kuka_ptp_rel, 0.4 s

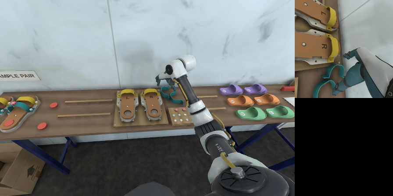R joints 35 39 95 40 -88 -29, 557 -455 105, 6 -30 -95, 89 45 -9, 96, tips 15 -11 123, 23 100 126, 6 104 126, -10 40 66, -22 39 60. Torso joints 272. Base. Head -30 40. Camera 112 -47 583, 60 -38 -71, -49 -87 5

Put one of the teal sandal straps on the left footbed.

PTP_REL {A1 -4.87, A2 -0.49, A3 3.15, A4 -14.13, A5 2.83, A6 12.34}
